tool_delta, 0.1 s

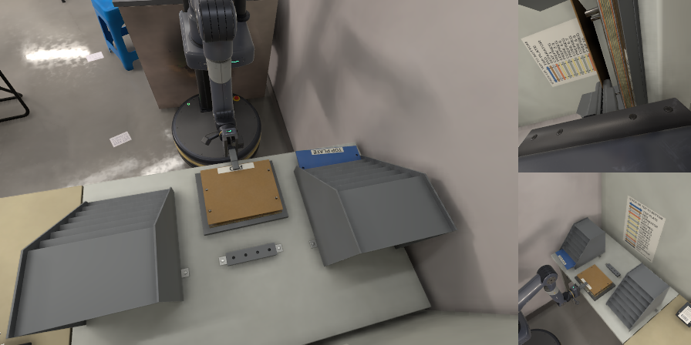R -17 744 392, 24 1 -97, -1 100 1, 1. Base. Camera 798, 7 89 45, 100 -8 0

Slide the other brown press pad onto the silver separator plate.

R500504500496500500499
